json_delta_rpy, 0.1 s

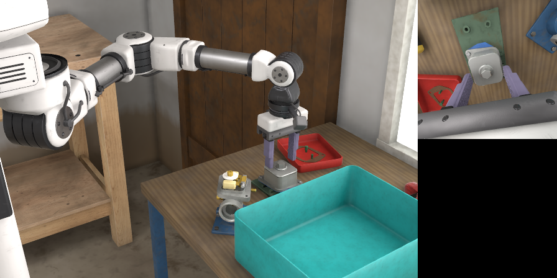R 758 -70 83, -1 1 -100, -100 -1 1, 57. Base. Camera 25 -997 758, 44 76 -47, 86 -52 -3

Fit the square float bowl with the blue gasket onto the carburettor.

{"arm": {"grip": 0.69}}
